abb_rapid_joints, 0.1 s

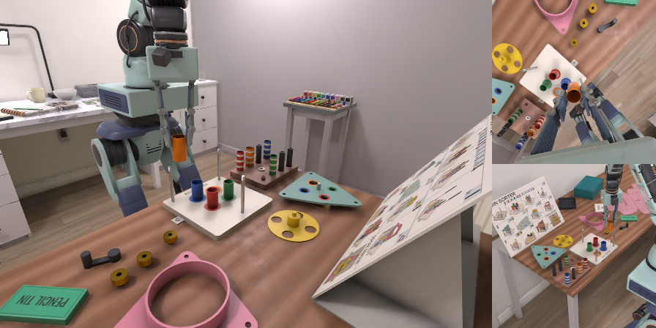R joints -16 27 -45 119 27 45 -13, 411 -158 966, 0 -1 -100, -54 -84 1, 32. Torso joints 389. Base. Camera 895 -495 1153, -59 70 -40, 76 65 2
MoveAbsJ [-16.0,27.4,-45.5,118.6,27.1,44.7,-13.1], vmax, fine, tool0;
g_MoveTo 31.5;
Set_torso [389.2];
Set_base [0.0,0.0,0.0];

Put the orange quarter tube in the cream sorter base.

MoveAbsJ [-24.7,27.4,-46.5,120.8,29.2,43.5,-5.5], vmax, fine, tool0;
g_MoveTo 28.7;
Set_torso [388.3];
